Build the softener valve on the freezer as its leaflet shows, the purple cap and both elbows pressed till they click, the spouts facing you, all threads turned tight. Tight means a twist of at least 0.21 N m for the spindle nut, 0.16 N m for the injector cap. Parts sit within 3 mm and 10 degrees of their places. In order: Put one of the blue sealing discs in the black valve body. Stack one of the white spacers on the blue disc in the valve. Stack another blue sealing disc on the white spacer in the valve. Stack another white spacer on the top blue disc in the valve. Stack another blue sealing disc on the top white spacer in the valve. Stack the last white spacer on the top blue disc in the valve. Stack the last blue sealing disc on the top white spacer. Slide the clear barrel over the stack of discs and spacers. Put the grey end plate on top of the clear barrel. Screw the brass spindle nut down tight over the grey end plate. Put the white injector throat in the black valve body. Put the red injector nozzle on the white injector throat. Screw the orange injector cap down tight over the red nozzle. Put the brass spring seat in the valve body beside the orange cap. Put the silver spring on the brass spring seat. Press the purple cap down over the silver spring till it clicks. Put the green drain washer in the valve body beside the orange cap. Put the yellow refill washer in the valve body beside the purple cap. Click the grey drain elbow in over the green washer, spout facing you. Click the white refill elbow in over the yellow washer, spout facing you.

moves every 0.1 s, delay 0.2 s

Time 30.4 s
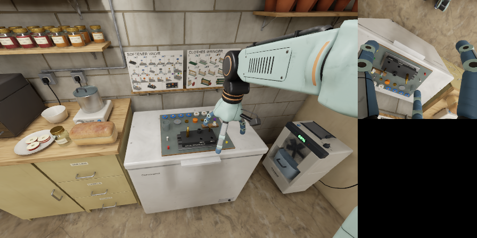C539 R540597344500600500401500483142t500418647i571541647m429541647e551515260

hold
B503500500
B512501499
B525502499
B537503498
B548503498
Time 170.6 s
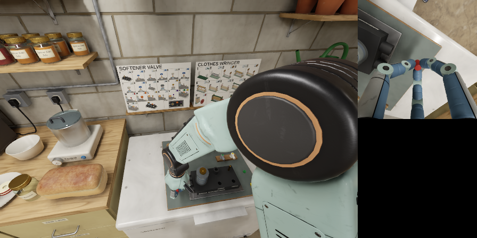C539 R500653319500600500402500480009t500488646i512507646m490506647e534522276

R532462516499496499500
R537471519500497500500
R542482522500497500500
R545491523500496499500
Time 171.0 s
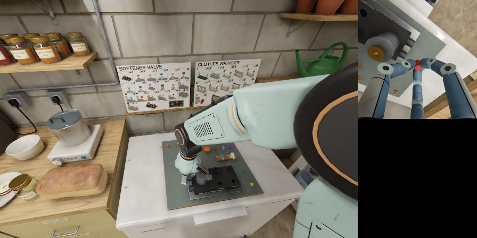C539 R513637326499600500403499475009t500488646i512507646m490506647e543517267

R546500524500496499500
R545508523500497499500
R543518522500497499500
R538525520501496499500
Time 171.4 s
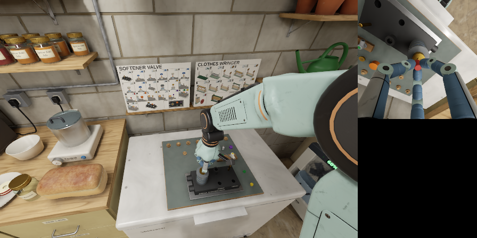C539 R532636337499600499405499470009t500488646i512507646m490506647e547518271

R527529515
R516529508
R507522503
R502513501
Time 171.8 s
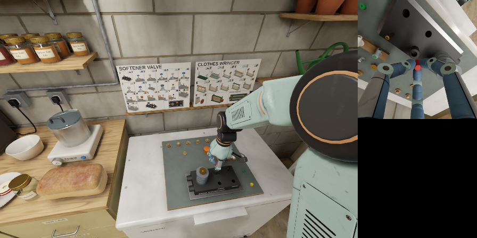C539 R544647343499600499406499466009t500488646i512507646m490506647e549523282

R500507500
hold
R500500500500499500500
hold
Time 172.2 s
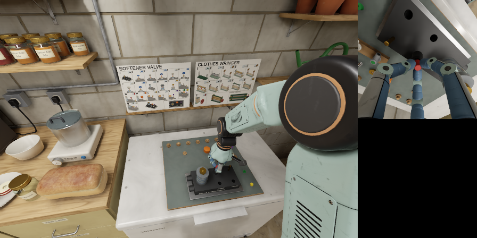C539 R545651343500600500406500466009t500488646i512507646m490506647e549524284

hold
R499501501
R499502501
R499503501
R500504500
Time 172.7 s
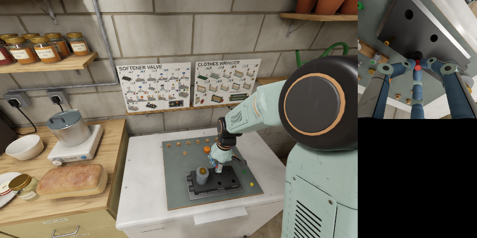C539 R545651344500600500406500466009t500488646i512507646m490506647e549525285

R500505500
R500505500
hold
hold
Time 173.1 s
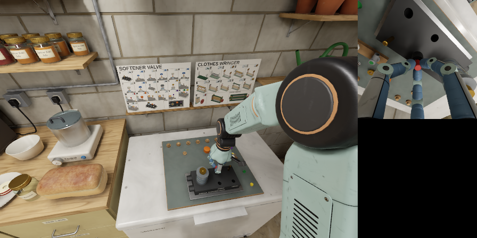C539 R544653344500600500406500466009t500488646i512507646m490506647e549525286

hold
R500499500t500502499i497499498m503498498
Rt500501500i499500500m501500500
R500498500t500498500i502501500m498501500
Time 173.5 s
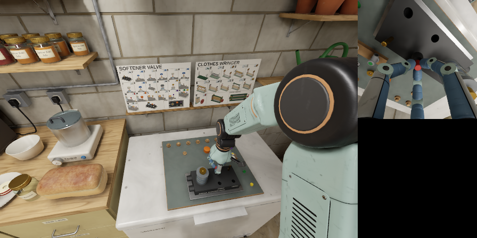C539 R544653344500600500406500466009t500488646i512507646m490506647e549525286

R500497500t500496500i504502500m496502500
R500492503t500489500i509505500m489506500
R500488510500499500500t500482500i515509500m483510500
R499491524500495500500t500485500
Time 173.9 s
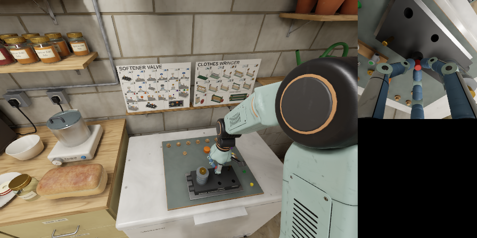C539 R544652344500600500406500466016t500484646i514508646m487507647e549525285

R498497537500491500500
R497503546500489500500
R496507550500488500500
R496511551500487500500
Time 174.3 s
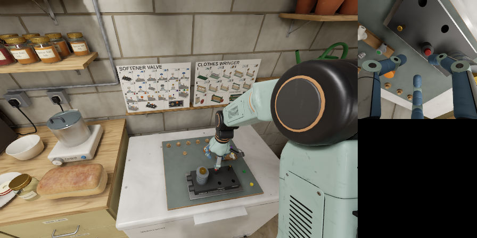C539 R544649356500600499410500457049t500468646i528516647m472516647e548530293

R497513550501487500500
R498516545501489500500
R498518537501491500500
R498518524501494500500
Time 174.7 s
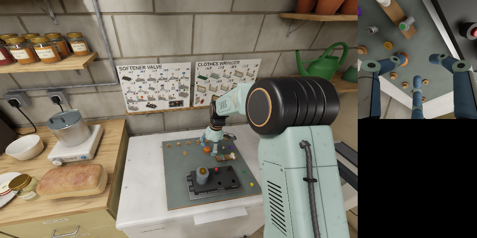C539 R542654377500600499419499441050t500467646i529517647m471517647e547543308

R499514510
R500508502
hold
hold
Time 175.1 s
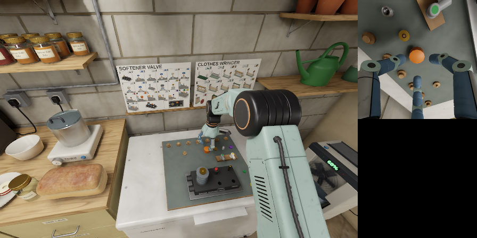C539 R541661386500600499423499436050t500467646i529517647m471517647e547550314

hold
R500506500
R500513500
R500519500
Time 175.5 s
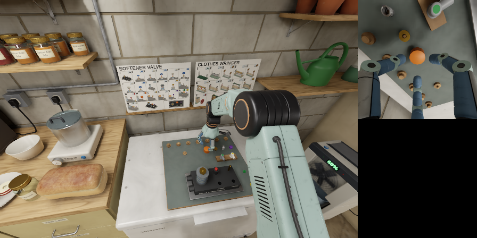C539 R541661386500600500423500436050t500467646i529517647m471517647e547550314

R500521500
R500517500
R500511500
R500505500
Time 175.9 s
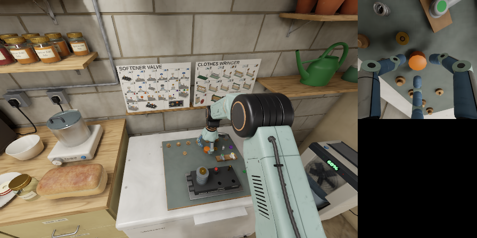C539 R541669386500600499423499436050t500467646i529517647m471517647e546554317

hold
hold
hold
Rt500504500i496498500m505497499
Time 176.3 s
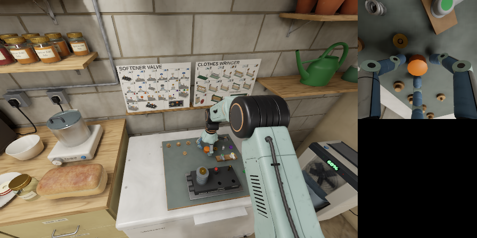C539 R541671386500600500423500436050t500467646i529517647m471517647e546555317

hold
Rt500504500i496497500m505497500
Rt500504500i496497500m504498500
Rt500504500i496497500m504498500
Rt500504500i496498500m504497500
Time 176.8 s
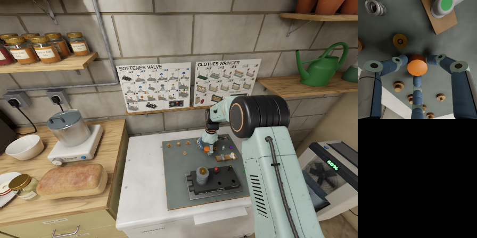C539 R541671386500600500423500436039t500472646i524514647m476514647e546555317

Rt500499500i499500500m500499500
Rt500503499i495498498m504497498
Rt500505498i493496497m507496497
Rt500506498m507497497
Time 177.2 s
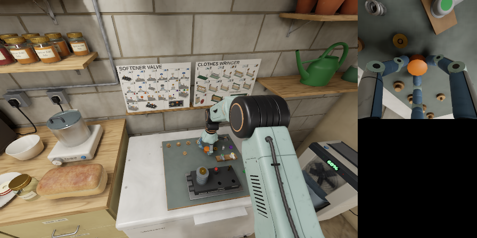C539 R541671386500600500423500436036t500474647i522513647m478512647e546555317

R500498500m507497497
R500495500
R501488496500499500500
R501481489500498500500m506497498
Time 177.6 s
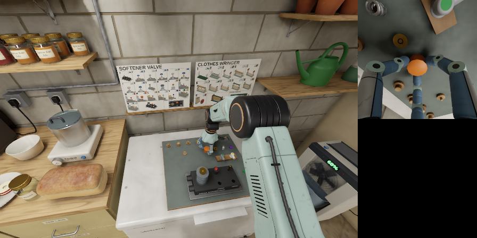C539 R541670386500600500423500436034t500475646i522512646m479512646e546554317

R501475477500496500500
R502472465500493500500
R503472456500491500500
R503474452500491500500
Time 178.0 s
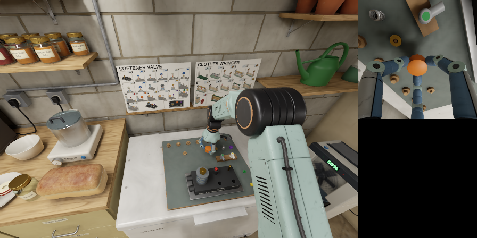C539 R542660376500600500428500431034t500475646i522512646m479512646e547543308

R503476450499491500500
R504479449499491500500
R504484454499492500500
R503492461499494500500
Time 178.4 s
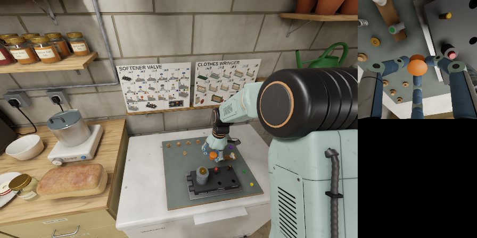C539 R544650355500600501438500422034t500475646i522512646m479512646e549528291

R501500474499496500500
R500506488
R500507497
hold
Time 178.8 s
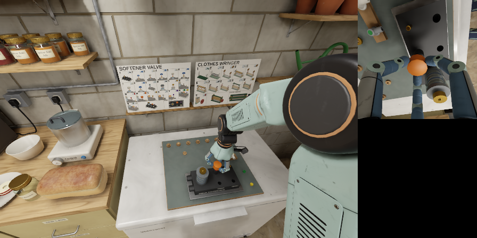C539 R545649343500600500443500418034t500475646i522512646m479512646e549523283

hold
hold
R500503501
R499506501
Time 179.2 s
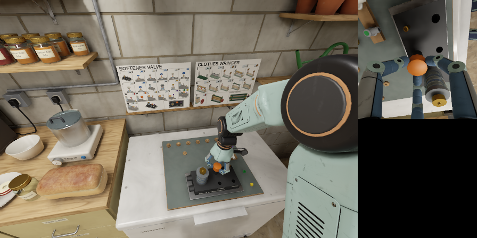C539 R545650343500600500443500418034t500475646i522512646m479512646e549524284

R499507501
R500506500
R500505500
R500504500
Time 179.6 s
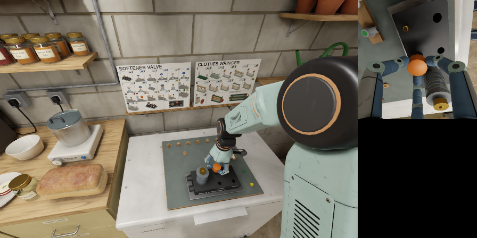C539 R545653343500600500443500418034t500475646i522512646m479512646e549525285

hold
hold
R500497499
R500493499
